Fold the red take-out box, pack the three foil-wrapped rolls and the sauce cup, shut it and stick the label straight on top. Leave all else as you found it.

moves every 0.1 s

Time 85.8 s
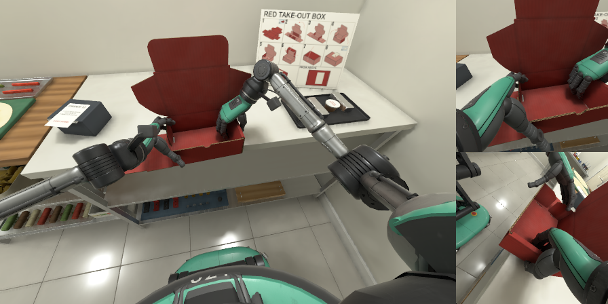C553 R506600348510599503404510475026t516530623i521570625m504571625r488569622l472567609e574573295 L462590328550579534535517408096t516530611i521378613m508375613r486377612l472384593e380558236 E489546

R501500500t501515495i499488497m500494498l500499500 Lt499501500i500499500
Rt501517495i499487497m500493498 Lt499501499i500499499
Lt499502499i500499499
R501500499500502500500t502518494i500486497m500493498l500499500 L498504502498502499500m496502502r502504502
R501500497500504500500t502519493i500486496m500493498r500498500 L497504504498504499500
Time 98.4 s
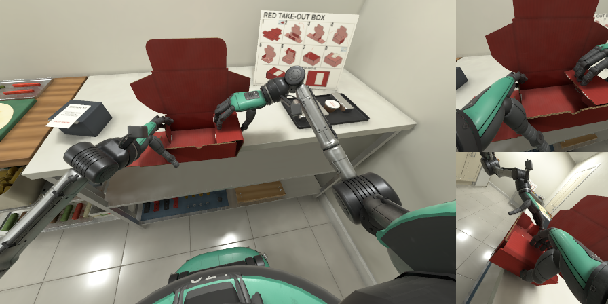C553 R503588344466594496407466487061t515509625i521585625m504586625r487585621l472587609e577583284 L459592330552580531529518406096t515532610i521376612m507377614r485376611l471384593e394581225 E489546

R489507501502499484500t500499499m500499500r500501500l500501500 Lt500501499i500498498m497497498r502497497l499495495
R494508501502499485500t500499499 Lr503497496l499495495
R499510501501500486500 Lm496495496r504496495l499495495
R501513501500500487500m499499502 Lm495498498r504497496l500497497
R501516501500500488500 Lm495499499
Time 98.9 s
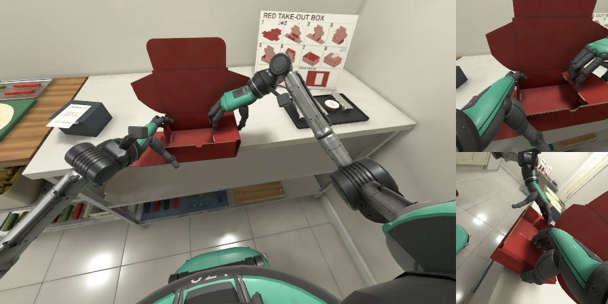C552 R501588345486599499402486485063t515509624i521587625m504587624r487586621l472588609e575578291 L459593330552580531529517406096t515533610i521374610m506371610r486371606l470378588e394582225 E489546

R501517501500500490500i499499501 Lm494500500r505499499
Ri499498501m499497503 Lr505501500
Lm495501501r505501501
Rm499496504 Lm495502501r505502502
R502518502t500501500i500497500m500497502r500499500l501499500 Lr506502502
R502509502498500499500t500505500i500498500m500499501 Lm494503501r506503502
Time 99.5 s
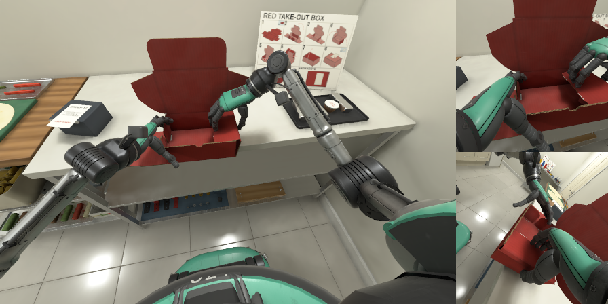C552 R501588345488599500402488485063t515509624i521586625m504587624r487586621l472588609e575577292 L459592330552579531529517406096t515533609i521374610m505372610r486371606l470378587e394582226 E489546

R502500502497500505500t500511500i500495500m500497501
R501495502497500510500t500499500i500498500m500498501 Lm494502501r506503502
R498492501498500512500i500498500m500497501 Lr507503502
R495494499498500508500 Lm493502501
R493498498t499498500 Lm493502501
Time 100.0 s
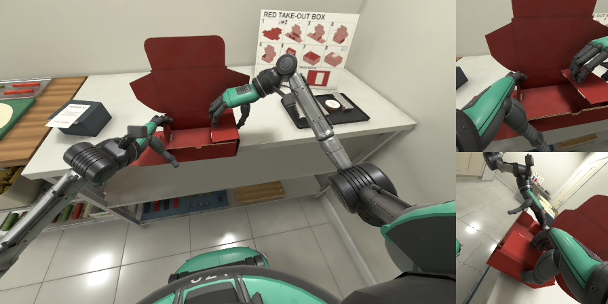C553 R500585344473596496405473486061t515507624i521584625m504584625r487585621l473587609e575579289 L459592330552580531529517406096t515533609i521374610m505373611r486372607l470378587e394581225 E489546

R493503499501500495500 Lm493502501r508504502
R494506500502500489500t500501501
R496508500502500487500t500502501
R497509500502501488500t500503501m500501500 Lm492501500
R498510500501500490500t500502500m500499500r500498500l500499500 Lr509504502
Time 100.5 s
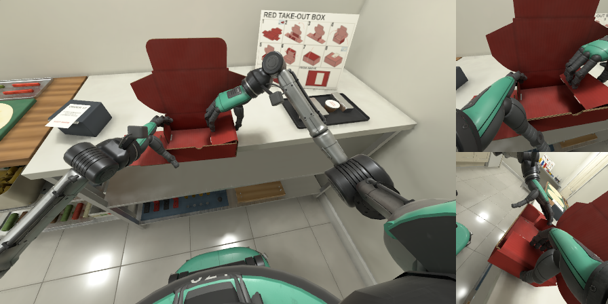C553 R498589344491600499401490486062t515507625i521584625m504584625r487585621l473587609e573577292 L459592330552580531529518406096t515533609i521374610m505374612r486372607l470378587e394581225 E489546

R499510500501500493500t500510500i500495500m500497500r500493500l500493500
R500507500t501520498i500489499m500494499 Lm491500500
R500503500t502528496i500486499m500492499 Lt500499501
R499501500500500500500t501518497i500493499m500496499 Lr510504502
Rt500513498i500493500m500493500r500495500l500496500 Lr510505502
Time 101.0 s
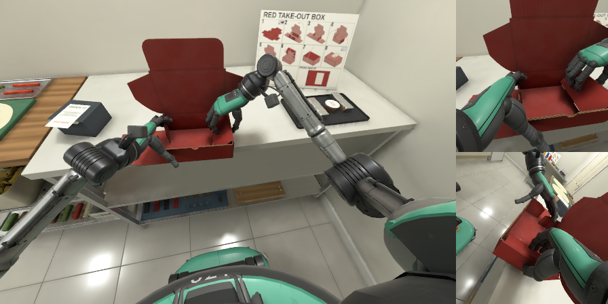C553 R499591344496600499401496486038t517522624i521573625m504577624r487578621l473580609e573576292 L458592330552580531529517406096t515533610i521374610m505372611r485371607l470378587e393581225 E489546

Rt498505499i500496500r500491500l500491500
R498501500500500500500t499503500i500498500m500497500r500495500l500495500 Lm490502500r511506503
R499506501500501498500t500501500i500501500m500503500r500503500l500503500
R499512501501502496500t501500500i500503500m500505500r500508500l500508500 Lm490503500r512507503
R499515501501502494500r500506500l500506500 Lt500500499
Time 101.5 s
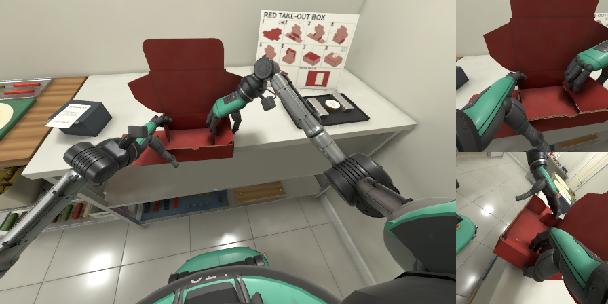C553 R498594344500600500401500488041t516519624i521573625m504576625r487578621l473580609e573576292 L458592330552580531530517406096t515533610i521374610m505372611r486371607l470378587e394582225 E489546

R500514500501501494500t500504500i500499500m500498500r500498500l500499500 Lr513508503
R501512500500500494500t498501500i500501500m500501500r500499500l500499500
R502510500500500495500t499511498i500495499m500498500r500494500l500493500 Lr513508503
R502508501501500496500t501525494i500488498m500495499r500494500 Lm489502499
R503507501t504538486i499480495m500490498r500495500
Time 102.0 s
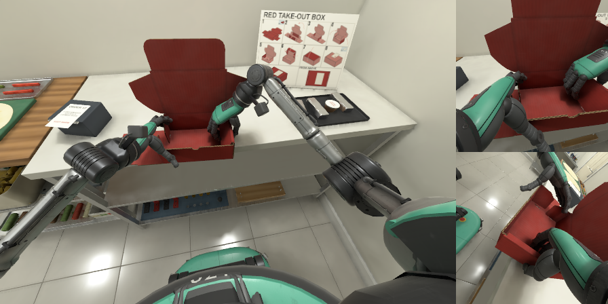C553 R500599344509600501401509488028t516527623i521567624m504573624r487572622l473574609e572576293 L458592330552580531530517406096t515533609i521374610m505373611r486372607l470378587e394582225 E489546

R503505501t504538485i499481495m500491498 Lr514509503
R501503500t503533485i499483494m500490498r500498500l500498500
R501502500499500503500t503530487i500481494r500495500l500494500 Lt500499501
R502501500499500504500t503530486i500480493m500494498r500494500l500493500 Lm488503500r515510504
R502500501499500505500t503529486i500481493m500494498r500493500l500493500 Lr516510505
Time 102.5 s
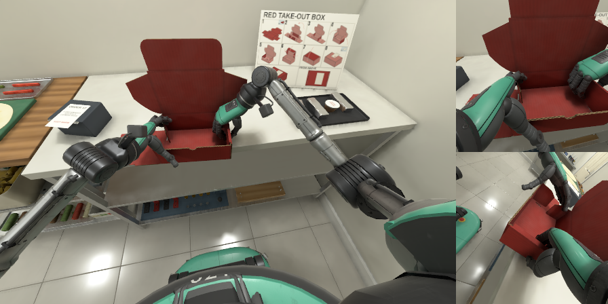C553 R502600345506600501401506488004t517541620i521560623m504561622r487566622l473567609e574577291 L458592330551580531530517406096t515533609i521374610m505373611r485371606l470378587e394581225 E489546

R501500500499499505500t503525488i499482493m500495499r500494500l500495500 Lr516511505
R501500500499499506500t503525487i499481492m500495499l500496500
R501500500500500505500t503526487i500479491m500494498r500497500l500497500 Lm488502500r517511505
Rm500493498r500497500l500497500
Ri498478491 Lt501500500m487502500r517512505
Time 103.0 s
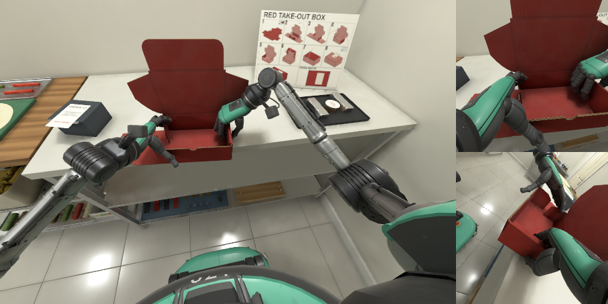C553 R502600345499600500401499488003t521540621i530558624m504559622r487560622l473561609e576578289 L458592330551580531530517406096t515533610i521374610m505374611r486372607l470378587e394582225 E489546

Rt499528485 Lt500501500m487502500r517512504
Lr518512504
hold
R500501500
R500501501500499499500 Lm486501499
R500502503500497498500t499529485i491478489m501494497 L501502500r519512504
R500502505500495496500 L499502501499501498500t501500500
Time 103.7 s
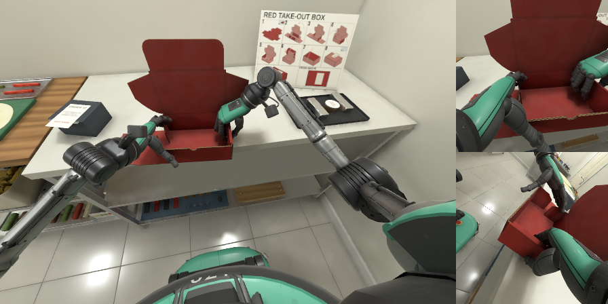C553 R503600345501600501401501486003t519541621i525559624m504559622r487559622l473561609e575578290 L458592330551580531530518406096t515534609i521374610m505374612r486372608l470378587e394582225 E489546

R500502506500495495500 L498502502498501498500
R500503506500495495500t501528486m501493497r501494498 L498502502
R500503507501495495500 L498502502t500499500m485500498r519512503
R500504506501496496500t501517492i498486494m500496498r500497499 L498502502r519512503
Rt500503499i500498500m499500500r500501500
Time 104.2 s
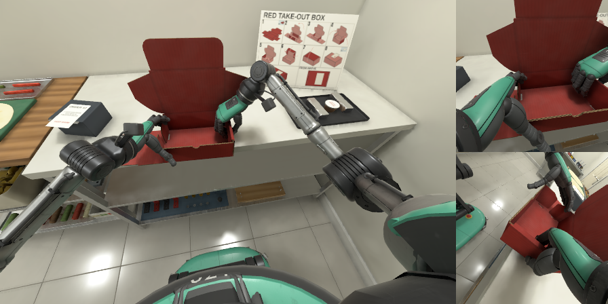C553 R503600348508600502403508478004t518540622i521559624m505559622r488557621l473561609e572574295 L456592331552580531530517406096t516533609i521374610m505376612r487373608l470378587e393581225 E489546

R501503501t500500499i501501500m499501500r500503500l500501500 L500502501498501498500m484498497
R501503500500501500500t500499500i501502500m500502500r500504500l500502500 Lt499500500
R501503499499501501500t500499499i500502499m500503500r500504500l500503500 Lm484497497
Rt500498500i500502500m500503500r500504500l500503500
R501500499500501501500t500497500i500504500m500504500r500504500l500504500 Lm483496497
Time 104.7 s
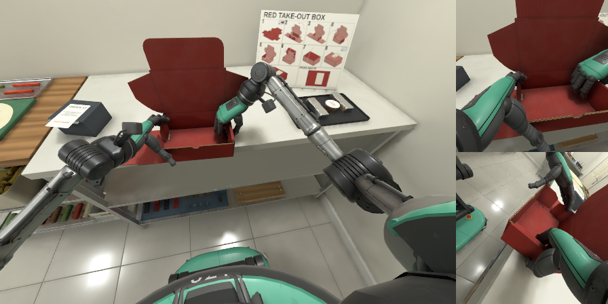C553 R503600347507600501402507479010t517537622i522563624m504562622r488563621l473564609e572575294 L456592331552580530530516406096t515533609i521374610m505375612r487373608l470378587e393580225 E489546

R500499499t500497500m500502500
R500499498500501501500t500495501m500501501r500504500l500504500 Lm483496497
R500499498500501501500t499494502i499501501m500501502l500504500 Lm482496496r519512503
R501498499500501501500t498493502i499501501m500502502
R501493499499501502500m500502502 Lm482495496
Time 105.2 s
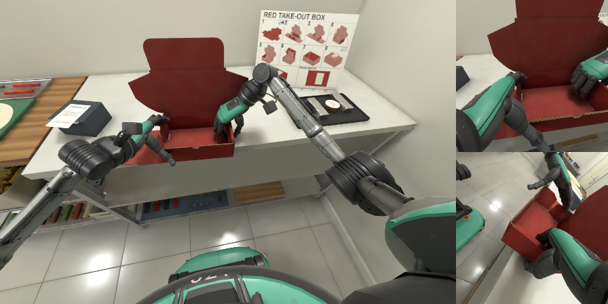C553 R503600346506600501402506481021t516529623i521566625m504565624r488567621l473569609e573575293 L456592331552580530530516406096t515533609i521374610m505375612r487373607l470378587e393580225 E489546

R500485499499501503500t499496501i500501500m500502501
R500474500499500504500t499498501i500501500 Lr519512503
R500465501500500503500 Lm481495496
R501458500500500501500 Lm481495496
R504461500500501496500
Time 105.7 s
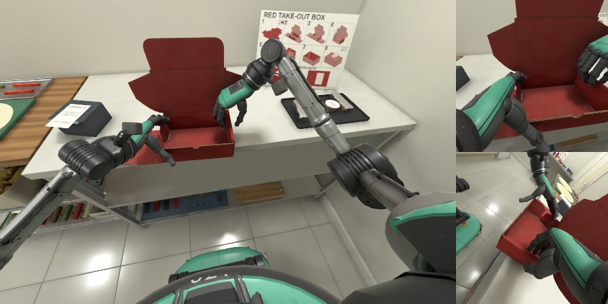C553 R503584346502600501402502482026t515526625i521567625m504567625r488568621l473570609e573572296 L456592331552580530530516406096t515533609i521374610m505374612r487372607l470378587e393580225 E489546

R509473500501503490500
R510490501502503488500
R507504502501502492500 Lm480495495
R502511503
R500513502 Lr519513504
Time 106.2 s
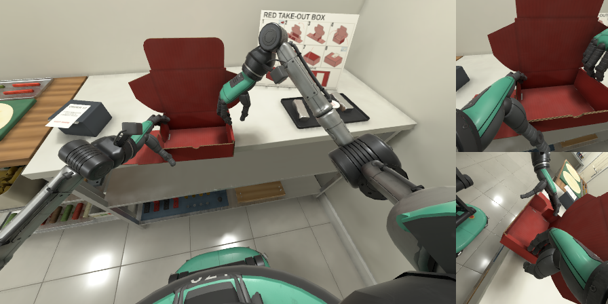C553 R507581347514599502402514485025t515526625i521566625m504567625r488568621l473570609e573568299 L456592331553580530530516406096t515533609i521374610m505373612r487372607l470378587e392580225 E489546

R500511501
R501513501
R502514502m500502501 Lr519514504
R502514502i500505502 L501502502
R503511502i500506503 Lm480496495
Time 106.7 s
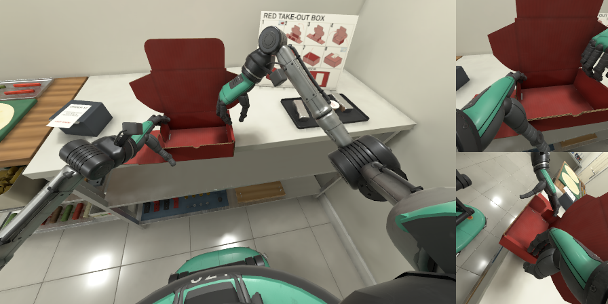C552 R506582347513599502402513485022t515526625i521563624m504564624r488568621l473570609e573568299 L456592331553579530529516406096t515533609i521374610m505373612r487371607l470378587e393580226 E489546

R503506502i500507503m500505502 Lr519515504
R502499501500500499500i500508503
R499492500500501501500i500508502m500505501 Lr519515505
R496486499500502503500i500508502m500502501 Lm479496494
R493483497499502504500i500502500m500499500
